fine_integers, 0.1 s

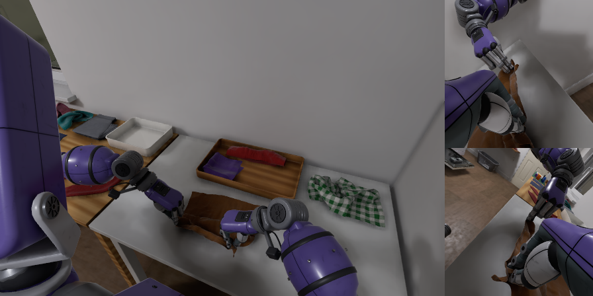R 413 -160 858, 0 14 -99, -1 99 14, 0, tips 15 35 125, 24 46 124, 8 48 126, -10 44 55. L 410 26 857, 0 -14 -99, -4 99 -14, 0, tips 9 -43 124, 17 -50 125, 7 -45 63, -10 -43 56. Base. Camera 88 -302 1468, 71 34 -61, 41 -91 -3
41259,-15957,85758,158,-31331,-2228,0,1494,3549,12547,2421,4645,12432,800,4802,12596,-984,4363,5536,41028,2642,85663,-681,31324,-2236,0,866,-4308,12443,1710,-5044,12538,657,-4476,6286,-991,-4271,5617,0,0,0

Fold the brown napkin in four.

41751,-16296,86922,658,-31291,-2383,0,1672,5816,11717,2100,3906,12098,531,3855,12054,-982,4297,5566,40821,2347,86859,-1041,31287,-2358,0,1648,-5884,11897,2023,-3452,11843,660,-4440,6343,-989,-4276,5613,15,1,0
